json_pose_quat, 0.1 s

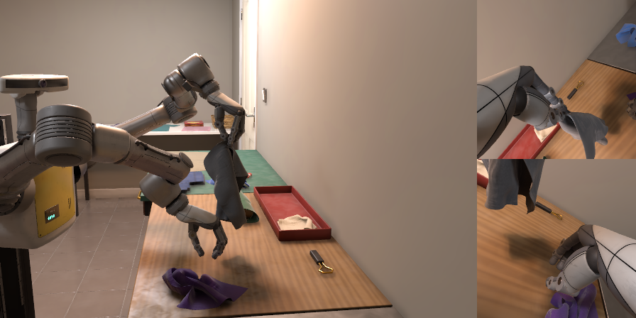R 611 -98 75, 8 8 -99, 99 8 8, 22, tips 15 31 135, 25 70 135, 7 70 135, -11 70 131. L 648 54 354, 0 0 -100, -100 10 0, 0, tips 17 -44 134, 26 -54 136, 7 -50 133, -11 -51 131. Base. Camera 826 -1196 571, -12 97 -21, 99 12 1
{"right": {"position": [0.611, -0.098, 0.075], "rotation": [0.002, 0.677, 0.734, 0.056], "gripper": 0.022, "thumb": [0.015, 0.031, 0.135], "index": [0.025, 0.070, 0.135], "middle": [0.007, 0.070, 0.135], "ring": [-0.011, 0.070, 0.131]}, "left": {"position": [0.648, 0.054, 0.354], "rotation": [0.000, -0.671, 0.742, -0.001], "gripper": 0.000, "thumb": [0.017, -0.044, 0.134], "index": [0.026, -0.054, 0.136], "middle": [0.007, -0.050, 0.133], "ring": [-0.011, -0.051, 0.131]}, "base": [0.000, 0.000, 0.000]}

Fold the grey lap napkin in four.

{"right": {"position": [0.612, -0.099, 0.074], "rotation": [0.001, 0.677, 0.734, 0.056]}, "left": {"position": [0.650, 0.053, 0.353], "rotation": [0.000, -0.671, 0.742, 0.000], "thumb": [0.021, -0.073, 0.119], "index": [0.019, -0.034, 0.126], "middle": [0.006, -0.045, 0.131], "ring": [-0.011, -0.052, 0.132]}, "base": [-0.027, -0.024, 0.106]}
